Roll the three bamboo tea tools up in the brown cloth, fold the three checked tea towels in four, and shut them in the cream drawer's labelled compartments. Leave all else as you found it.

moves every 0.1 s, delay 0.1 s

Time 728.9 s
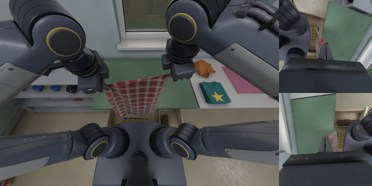C560 R532568312520594529514526405002e583532253 L465575302497598520485480597002e410537240 E500560

R500502497 L500502498
R500503498 L500503498
R500504498499500500500 L500504498499500500500
R500505499 L500504499
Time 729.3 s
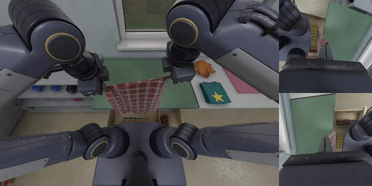C560 R532569310520594528514526404002e584533252 L465576301497598520486480597002e410538239 E500560

R500506499 L500505499
R501506499499501500500 L501507499499500500500
R501509500 L500510500
R500514501499500499500 L500514501499500500500
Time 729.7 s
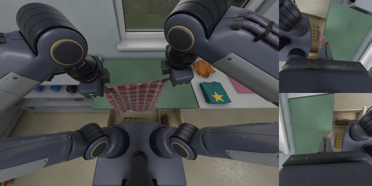C560 R532572310520594527514524404002e584533252 L465578300497598519486481597002e410538239 E500560

R500519501498500499500 L500518501498500499500
R500522501498500500500 L500522501498500499500
R500523501498500500500 L500523501498500500500
R500522501498500500500 L500522501498500500500
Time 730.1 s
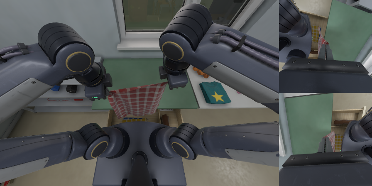C560 R532579311521595524514522403002e584533252 L465586301498599516486483598002e410538239 E500560

R500518501498500500500 L500517501
R500513500 L500513500499500500500
R500506500 L500506500499500500500
hold
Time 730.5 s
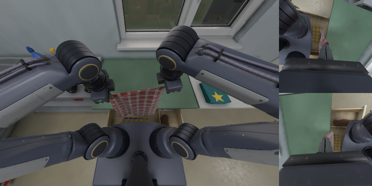C560 R532588311521595522514519403002e583532253 L465594301497599514485486598002e410538239 E500560

hold
hold
hold
hold
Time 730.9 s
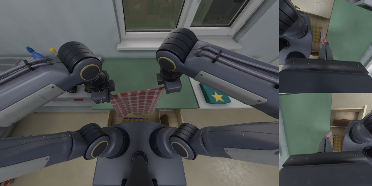C560 R532588311521595522514519403002e583532253 L465595302498599514485486598002e410537239 E500560

R500500500
R500500501
hold
hold
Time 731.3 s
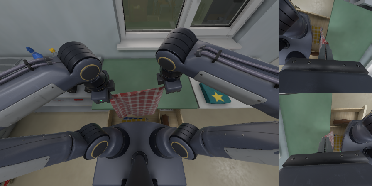C560 R532588312521595522514519403002e583532253 L465594302498599514485486598002e410537239 E500560

hold
hold
hold
hold
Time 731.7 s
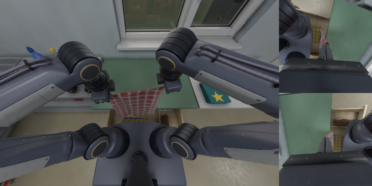C560 R532588312521595522514519403002e583532253 L465594302498599514485486598002e410537239 E500560

hold
hold
hold
hold
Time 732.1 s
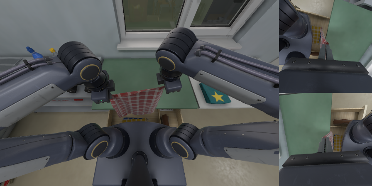C560 R532588312521595522514519403002e583532253 L465594302498599514485486598002e410537239 E500560

hold
hold
hold
hold
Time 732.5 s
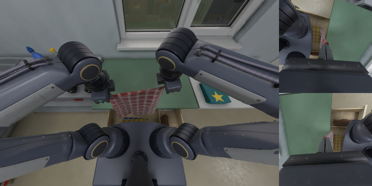C560 R532588312521595522514519403002e583532253 L465594302498599514485486598002e410537239 E500560

hold
hold
hold
hold
R499500504499500500500 L500501505
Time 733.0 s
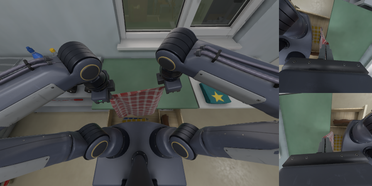C560 R532588312521595522514519403002e583532253 L465594302498599514485486598002e410537239 E500560

R499501510 L499502510499500500500
R498503516499501500500 L498503516
R497503519499500500500 L497503519499500499500
R497503521499500500500 L496503522499500499500
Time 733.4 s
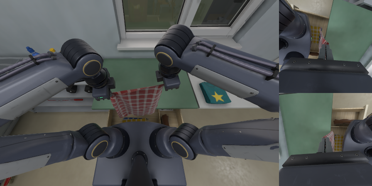C560 R531589316521595521514518403002e581531256 L465595306498599513485487598002e412536242 E500560

R497504523499500500500 L496504523499500500500
R497505524499500500500 L497505524499500500500
R497505523 L497505523
R497505522 L497505522
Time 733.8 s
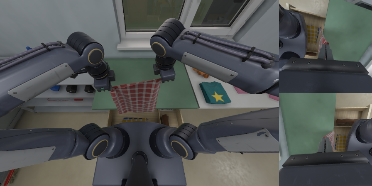C560 R530591325521596519514516402002e576530263 L463597316498599510485489598002e416533248 E500560

R497505521 L497505521
R497507522 L497507522
R497508522 L497508522
R497509522 L497509522501500500500
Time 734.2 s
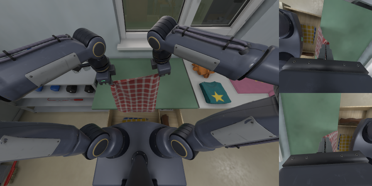C560 R528594335521596519514516402002e572529271 L461600325498599510485490598002e420531255 E500560

R497509522501500500500 L497509522
R497510522 L497510522
R497510522502500500500 L497510522501500500500
R498510522 L497510522502500501500
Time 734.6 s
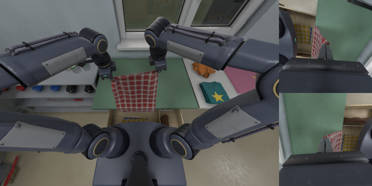C560 R527598346522596519514516402002e568530278 L460605336498599511485489598002e423530263 E500560

R497511521 L497511521
R497512522502500501500 L498512522502500500500
R497513522 L497512522502500500500
R497512521502500500500 L497512521502500500500
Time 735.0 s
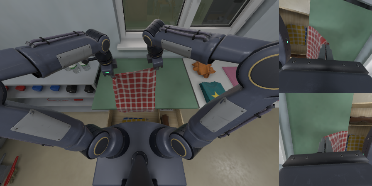C560 R525603356521595521514518403002e564531286 L459610346498599513485487598002e426530271 E500560

R497513521503500500500 L497513522502500500500
R497513522 L497513522503500500500
R497513522502500501500 L497513522503500501500
R497513522503500501500 L497513521
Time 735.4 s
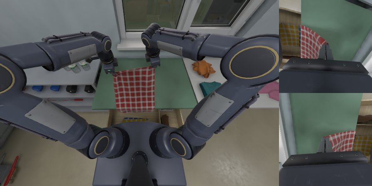C560 R524609365521595524514521403002e560534293 L457616356498599516485484598002e429531279 E500560

R498512521e489506514 L497512521502500500500e509503518
R497512522503500500500 L497512522503500500500
R496513523503500500500 L497512524503500500500
R497513525503501500500 L496513525503500500500
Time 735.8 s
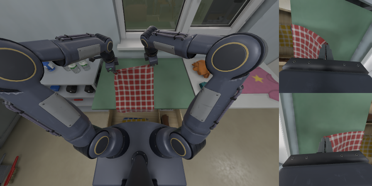C560 R523615375520594527514524404002e556537299 L456621365497598519485481597002e432533287 E500560

R497513527503501501500 L496514526504500501500
R496514527503500501500 L497514527504500501500
R497514527504500500500 L497513527503500500500
R497513526504500500500 L496513525503501500500
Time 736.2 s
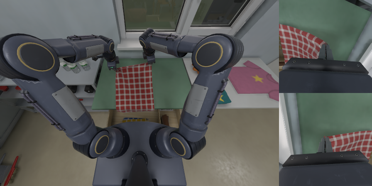C560 R521621387520593530514528405002e551542308 L454628377496597523485477596002e435537296 E500560

R497511523503500501500 L497512523503500501500
R497509520503500501500 L498510520503500501500
R498508517 L498508517503500500500
R499506513502500500500 L498506513
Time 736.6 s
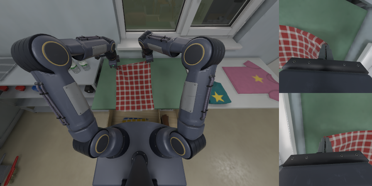C560 R519627398519592534513532406002e548548314 L453633387496596527486473595002e436541304 E500560

R499504509 L499504509501500500500
R500502504 L500501504
R500500500501500500500
L500499499501500500500
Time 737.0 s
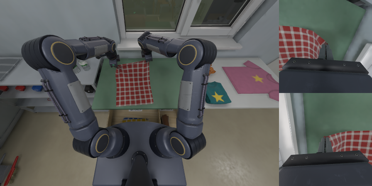C560 R519629402519591536514533407002e546551317 L452636392496596528486472595002e437544307 E500560

L500499499
hold
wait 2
R501500498
hold
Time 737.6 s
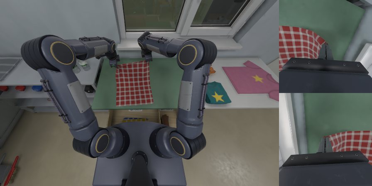C560 R519629402519591536514534407002e546550317 L452636392496596529486471595002e437544307 E500560

hold
hold
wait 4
R500499501 L500499502
R500499503501500501500 L500499504501501501500
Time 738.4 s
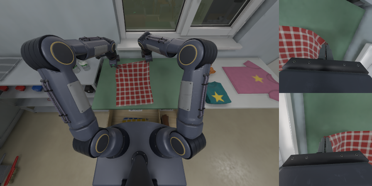C560 R519629402519591536514534407002e546550317 L452636392496596529486471595002e437544307 E500560

R500500505502501501500 L500500507502501501500
R500500506503501500500 L500500509503501500500
R500500508504501500500 L499500509504501500500
R499499509504501501500 L499500510504501500500
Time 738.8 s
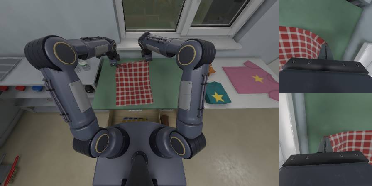C560 R519629404519590538513536408002e546551318 L452636395496595531487469594002e437545309 E500560

R500500508503501501500 L499500511503501501500
R500500508503501500500 L499500511503501501500
R500500508503501500500 L499500510503501500500
R500500507503501500500 L499500509503501500500
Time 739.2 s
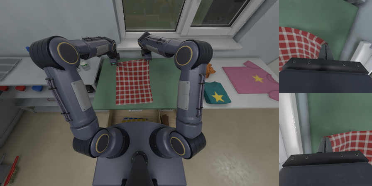C560 R518630408519589542511541409002e544552319 L451636400495593535489464593002e437546311 E500560

R500500505 L500500507
R500499503502501501500 L501500504502500501500
R500499501
R501499499501500500500
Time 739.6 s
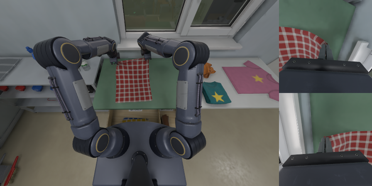C560 R518630411519587544510543410002e544554320 L451637404495592538490461592002e438547312 E500560

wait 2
L500499499
hold
R500500497 L500499498
R500500493499500500500 L499499494499501499500
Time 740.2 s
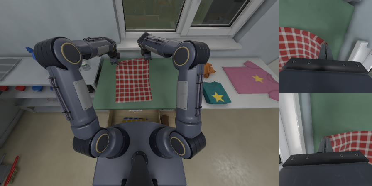C560 R518630411519587545510544411002e544553320 L451637404495592539490461592002e438547312 E500560

R500500487497501500500 L499500489497501499500
R499500482496501500500 L498500486496501500500
R499501478496501500500 L498500483496501500500
R500502475495501499500 L498501481495501500500
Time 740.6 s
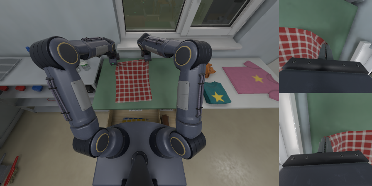C560 R518630406520589542509541409002e544552318 L450637400496594535490465593002e436546311 E500560

R500502473495502499500 L497501479494501500500
R499503473495501500500 L497502478494501499500
R500504473495501500500 L498503478495501499500
R501504475496501500500 L499503479495501500500
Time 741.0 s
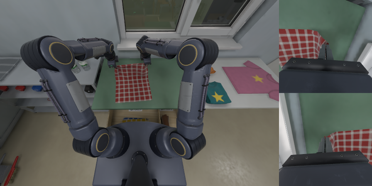C560 R518632396521591535508534406002e545548314 L449638392498596528492472596002e434544308 E500560

R501506475496501500500 L501504479495500500500
R501509475496500500500 L501507479496500500500
R502513475497500499500 L502510478496500500500
R503515475497500499500 L502513477495500500500
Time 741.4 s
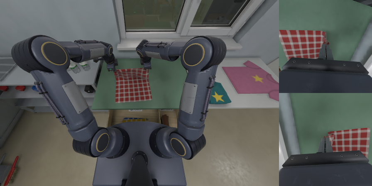C560 R518635385521593529508528404002e547545311 L449640383498598521492479597002e433543305 E500560

R503517475497500500500 L502515477495500500500
R502518475497500500500 L502516477496500499500
R502518476497500500500 L502515477496500499500
R502518476497500500500 L502514478496500500500
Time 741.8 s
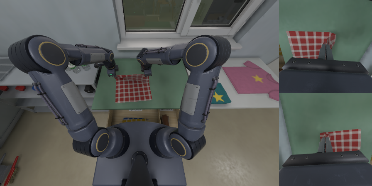C560 R519642375522594526508524403002e547543309 L450647373499599515492485599002e432542304 E500560

R502517477 L502514479497500500500
R502517477498500500500 L502515479497500500500
R502517478498501500500 L502515479497500500500
R502518479498501500500 L502515480497500500500
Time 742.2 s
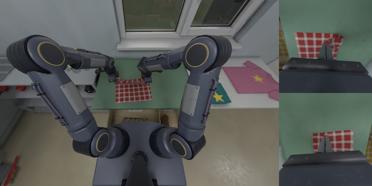C560 R519650365522595523508521403002e546543308 L451654364499600510492490599002e432542304 E500560

R502519479498500500500 L502515480496500500500
R502517480498500500500 L502514481497500500500
R502516481498500500500 L501514482497500500500
R502516482498500500500 L501513482
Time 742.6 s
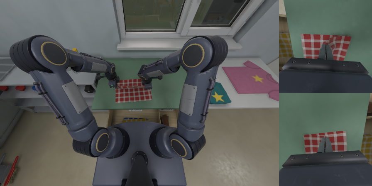C560 R520658356523595520508519402002e544543309 L451660356499600505492495600002e433543305 E500560

R502515482 L501513481498500499500
R502513482499500500500 L502512481498500499500
R501513482 L502511482498500500500
R501513484499500500500 L502511483498500500500
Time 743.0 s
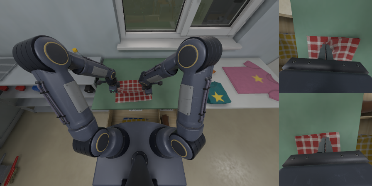C560 R521665349523596518508517402002e541544310 L452666348500600502492498600002e433543306 E500560

R502512487 L501510486
R501510493499500500500 L500509492499500500500
R500508496 L501508497
R500508499 L500508500
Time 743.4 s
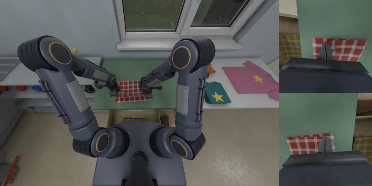C560 R521670344523596517508516402002e538545311 L452671343500600500492500600002e434545308 E500560

R501507500 L500507502
R501507501 L500507502
R500506501 L500506502
R500504500 L500505502
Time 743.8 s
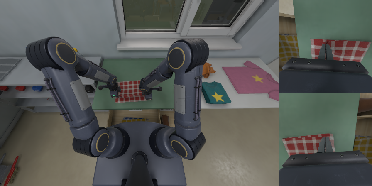C560 R521674344523596517508515401002e536548313 L452675344500600500492500600002e435547311 E500560

R500503500 L500504502
hold
hold
R501500499
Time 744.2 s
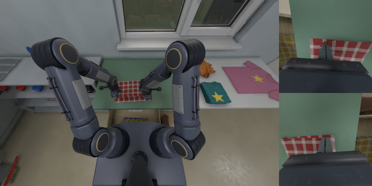C560 R521676344523596517508515401002e535549313 L452676345500600500492500600002e435548313 E500560

hold
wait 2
L501502500
L501504500499500500500
L500504499498500500500
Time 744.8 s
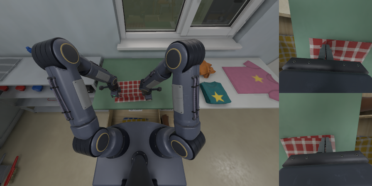C560 R521676344523596517508515401002e535549314 L452677345500600500492500600002e435548313 E500560

L500505498498500500510
L500504498499500500506
L500503498500500500508
L500503497
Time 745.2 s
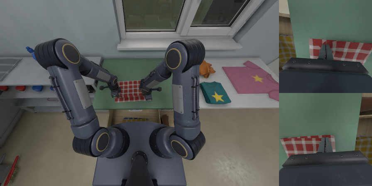C560 R521676344523596517508515401002e535549314 L452678345500600497492503600006e435550315 E500560

L500502496500500500510
L500502495
L500502496500500500505
R500499498 L500502495
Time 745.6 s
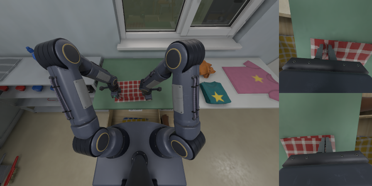C560 R521676345523596517508515401002e535549314 L452678344500600498492502600020e435550314 E500560

R500499497499500501511 L500502495499500500506
R500499496498500503500 L501502494
R501500495497500503521 L501502495499500500505
R501500494497499503500 L501502494
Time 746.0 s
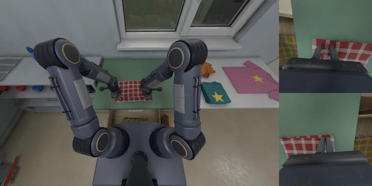C560 R521676343520597515508514401013e536548314 L453678343500600498492502600031e436549314 E500560

R500499495497499504512 L500502495500500500505
R500498494496500504500 L500502494
R501499495496500503504 L501502495499500500505
R501500496498500503500 L501502495
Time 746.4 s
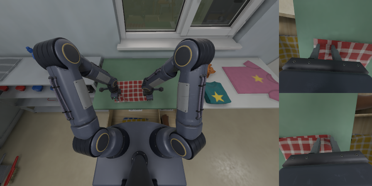C560 R521675341515598510508509401036e542548315 L453678341500600498492502600041e436549313 E500560

R500500497499500502500 L501502496
R500499498
L500502497
R500499499
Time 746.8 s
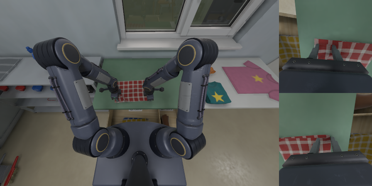C560 R522675341513599508508507401036e545548315 L453678341500600498492502600042e436548313 E500560

R500500498499500501500 L500502497
R500500496498500502500
R501501495497500503500
R501501493496500504500
R501501493496499504500
